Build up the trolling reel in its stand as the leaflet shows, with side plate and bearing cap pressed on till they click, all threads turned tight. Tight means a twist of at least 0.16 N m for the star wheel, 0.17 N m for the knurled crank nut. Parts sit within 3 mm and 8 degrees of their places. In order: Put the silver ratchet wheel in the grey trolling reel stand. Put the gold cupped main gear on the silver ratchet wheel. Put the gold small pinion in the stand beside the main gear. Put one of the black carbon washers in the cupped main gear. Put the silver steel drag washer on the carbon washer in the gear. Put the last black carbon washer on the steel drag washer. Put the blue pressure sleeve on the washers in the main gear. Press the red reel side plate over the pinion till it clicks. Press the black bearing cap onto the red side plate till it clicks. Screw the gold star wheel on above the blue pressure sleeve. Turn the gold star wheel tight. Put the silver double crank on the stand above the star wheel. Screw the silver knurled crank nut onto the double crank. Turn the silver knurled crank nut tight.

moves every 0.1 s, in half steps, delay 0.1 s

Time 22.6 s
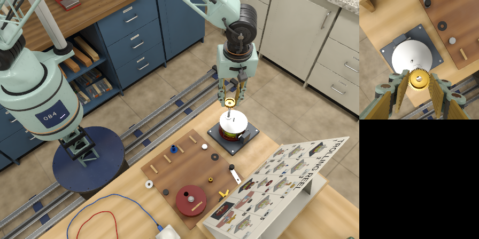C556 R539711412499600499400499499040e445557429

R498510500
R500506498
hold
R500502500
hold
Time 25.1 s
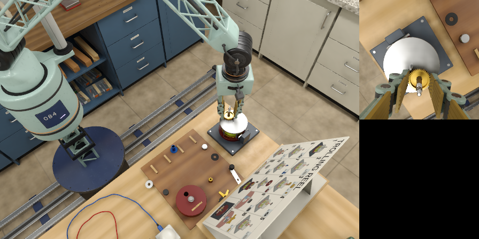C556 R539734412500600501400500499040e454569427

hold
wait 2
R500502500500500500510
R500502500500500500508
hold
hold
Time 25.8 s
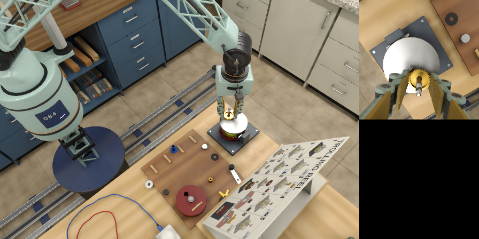C556 R539734412500600501400500499043e454569427

hold
hold
R500478500
R500454500
R498438498500498500500
R496442492
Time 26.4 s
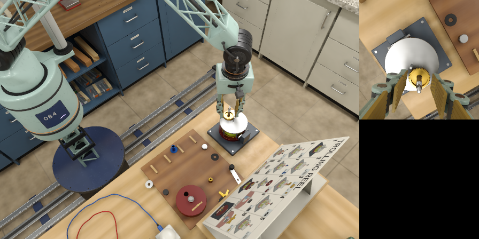C556 R539727412500600500400500499048e450564427

R490454469500494502500
R483466447500488502500
R475482420502482502500
R469494406502478500477
R466504398500474500500
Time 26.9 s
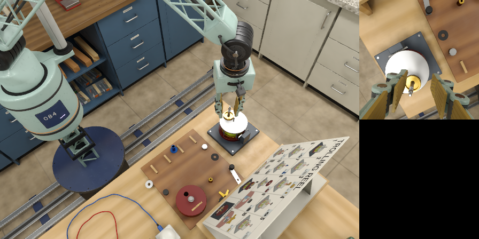C556 R535718401500600500400500490048e446559422

R466512400498472502500
R466520402498470502500
R466526402498470500500
R468530402498472500500
R467534406498472500500
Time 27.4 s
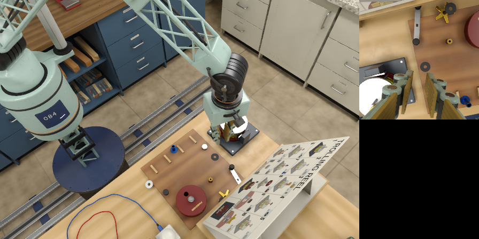C556 R527722374500600501407500464025e442561405

R469546410498474500500
R471556416496476500500
R478562433496480500500
R485568453496486500500
R492560473496492500500
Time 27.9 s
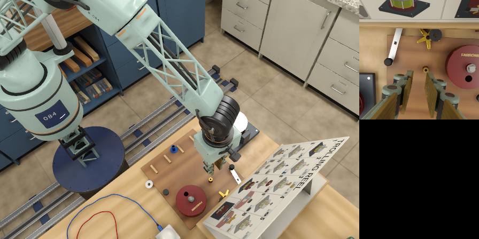C556 R519735351500600502418501443025e442570389

R496548492
R500530500
R502520502
R500510500
R500504500
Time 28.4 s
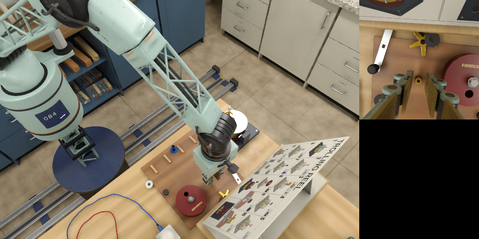C556 R518746347499600501420500440025e446577386

R500502500
hold
hold
hold
R502512500
R502526500
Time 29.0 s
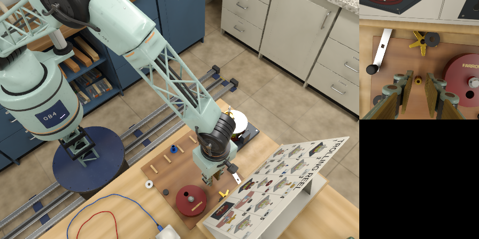C556 R518747347500600500420500440025e446577386

R500532500
R498526502
R498520502
R500514500
hold
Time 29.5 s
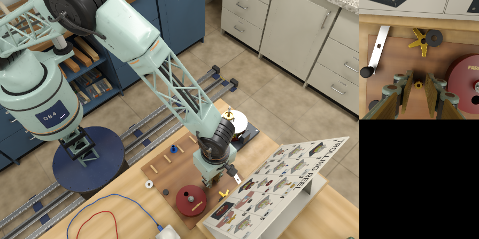C556 R518754348499600500420500440025e448582384

hold
R500500500500500500482
hold
hold
hold
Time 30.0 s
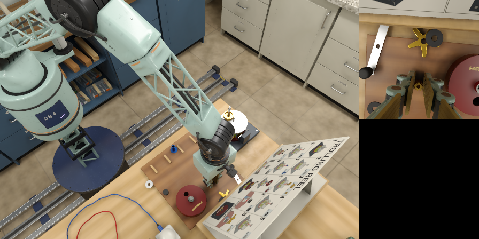C556 R518754348499600500420500440014e448582384

hold
hold
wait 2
R500476500
R502450502
R507424512
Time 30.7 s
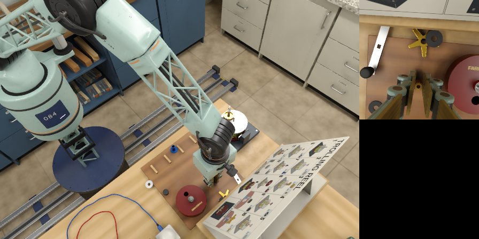C556 R518751348500600500420500440013e448581385

R512418527
R523418547502498502500
R532426564502496502500
R540440576500496502500
R543448585500496502500
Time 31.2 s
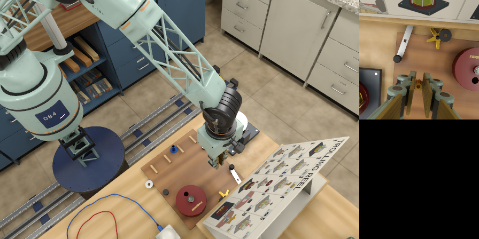C556 R524730359500600500421500439013e443568394

R543454589502496502500
R545462589502496500500
R545468591
R547472593502498500500
R547482593504496500500
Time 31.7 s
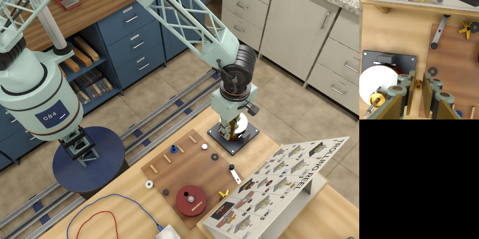C556 R535719383500600499423499437013e446563411

R545492589
R538506572502498498500
R529518556
R518528533
R507534516
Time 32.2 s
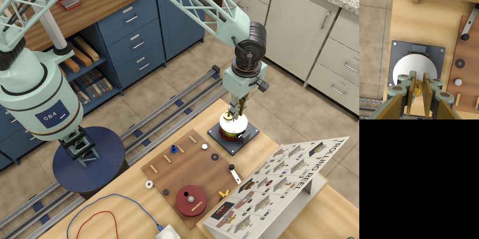C556 R545720403499600499424499435013e451566423

R502530504
R500520502
R500508500
R500506500
hold
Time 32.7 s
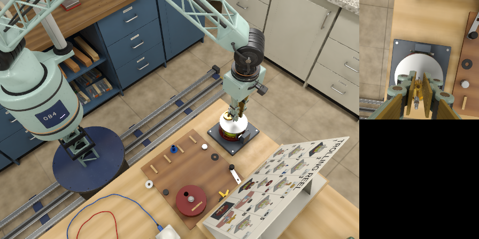C556 R545725404500600500424500435013e454569423

hold
hold
R500502500
R500506500500498500500
R500510500
R500510500
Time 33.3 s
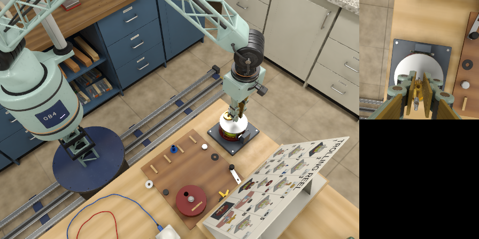C556 R545727404500600500425500434013e454570423

R500506500
hold
hold
R500518500
R500534500
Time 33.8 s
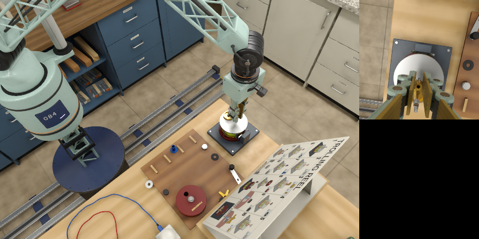C556 R545729404500600500425500434013e455571423

R500536500
R500522500
R500508500
hold
hold
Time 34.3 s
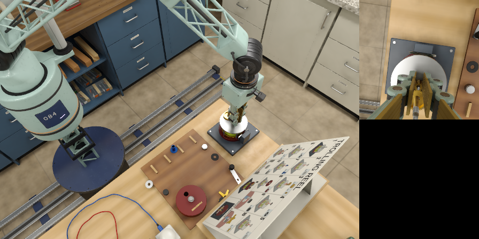C556 R545734404500600500424500434013e457574423

R500500500500500502510
R500500500500500502508
hold
hold
hold
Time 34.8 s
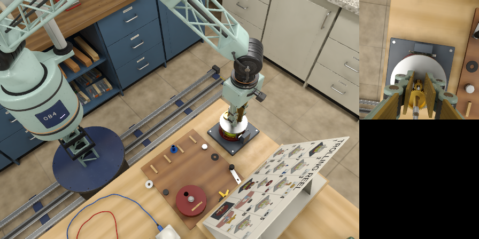C556 R545734404499600500424499434021e457574423

hold
R500480500
R500458500
R498440500
R496440496502500500500
R489456487
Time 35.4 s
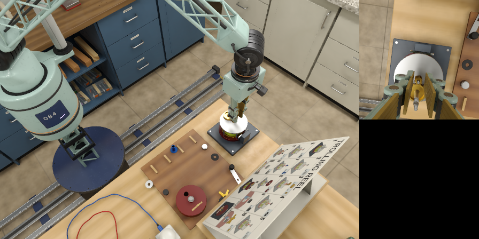C556 R545725404500600500425500434021e454570423

R479474475502500502500
R463500456504500504500
R449520439506500506521
R442536433508500506500
R444548435508500506500
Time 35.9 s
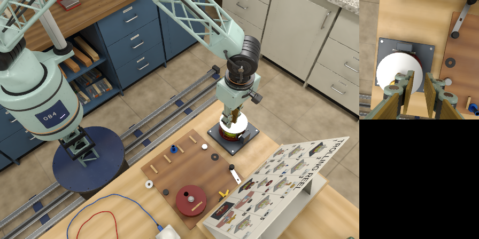C556 R536723393497600503425500434022e449565417

R445560439506500506500
R449566445504500506500
R458564458504500504500
R468562470
R481552483500500502500
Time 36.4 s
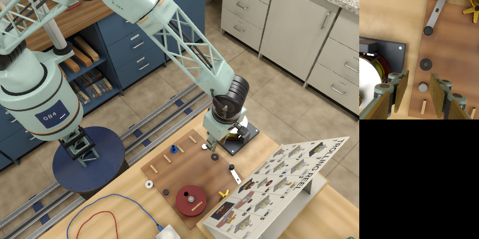C556 R523739379493599509425501434042e450572403

R490538495
R496526500
R498518502
R500508500
R500504500500500500500
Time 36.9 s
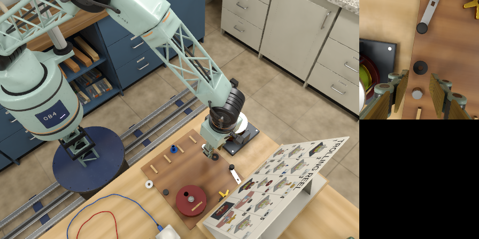C556 R521748378492599509425500434042e452578400

hold
hold
hold
R498512500
R498524502
R498532504
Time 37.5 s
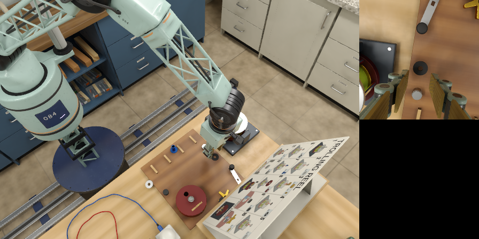C556 R521749378492599509425500434042e453579399

R496528504
R498520502
R500512500
hold
hold
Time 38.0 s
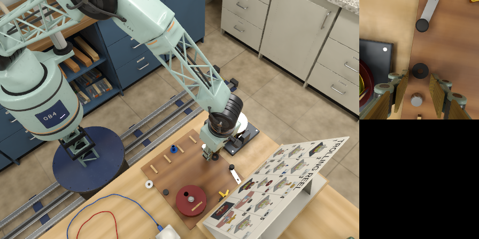C556 R521755378492599509425500434042e455582399

R500502500500500500488
hold
hold
hold
hold
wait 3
